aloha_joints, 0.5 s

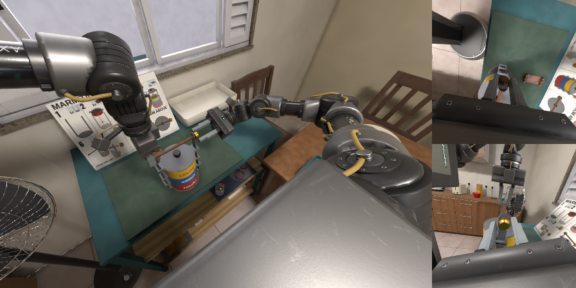R joints 52 62 -68 102 -19 55 -146, 468 -212 214, -7 100 0, 93 6 37, 31. L joints 118 -9 -109 92 -69 28 105, 457 -37 221, -1 8 -100, 100 7 -1, 24. Torso joints 768. Base. Camera 114 -44 619, 53 -37 -76, -57 -82 0
[2.052, -0.164, -1.910, 1.613, -1.207, 0.482, 1.829, 0.21, 0.901, 1.090, -1.193, 1.772, -0.337, 0.957, -2.545, 0.28, 0.768, 0.000, 0.000, 0.000]

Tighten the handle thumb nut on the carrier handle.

[2.052, -0.162, -1.909, 1.615, -1.206, 0.481, 1.831, 0.00, 0.882, 1.087, -1.157, 1.772, -0.367, 0.954, -2.345, 0.20, 0.768, 0.000, 0.000, 0.000]
